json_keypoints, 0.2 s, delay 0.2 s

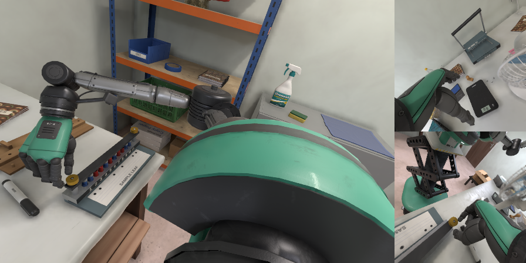R 439 -289 841, -3 1 -100, -42 91 2, 11, tips 15 29 124, 15 66 125, 6 44 74, -10 40 66, -21 39 59. L 517 242 1131, 0 0 -100, -100 0 0, 96, tips 15 12 123, 21 -106 124, 4 -106 125, -13 -107 122, -28 -104 102. Base. Head -72 30. Camera 132 -86 1222, 14 -82 -55, -92 -31 22
{"right": {"points": [442.1, -289.9, 960.6, 445.5, -302.8, 840.4, 432.5, -274.4, 841.0], "thumb": [14.9, 28.6, 123.9], "index": [15.0, 65.9, 125.4], "middle": [6.2, 43.8, 73.8], "ring": [-10.0, 39.9, 65.6], "little": [-21.1, 39.3, 59.4]}, "left": {"points": [517.0, 242.0, 1251.1, 459.2, 242.0, 1131.0, 575.2, 242.0, 1131.2], "thumb": [15.1, 12.0, 123.1], "index": [21.1, -105.7, 124.2], "middle": [4.0, -106.2, 125.3], "ring": [-12.5, -106.9, 121.5], "little": [-28.1, -104.4, 102.2]}, "base": [0.0, 0.0, 0.000], "head": [-1.255, 0.524]}

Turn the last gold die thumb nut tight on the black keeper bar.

{"right": {"points": [414.0, -283.1, 961.7, 417.7, -295.7, 841.5, 405.0, -267.9, 842.1], "thumb": [14.8, 28.6, 123.9], "index": [15.2, 64.9, 125.3], "middle": [6.0, 43.0, 74.0], "ring": [-10.1, 40.4, 64.9], "little": [-20.8, 39.3, 59.4]}, "left": {"points": [515.4, 241.6, 1252.1, 457.8, 241.6, 1131.9, 573.8, 241.7, 1132.3]}, "base": [0.3, -0.2, 0.000], "head": [-1.254, 0.524]}
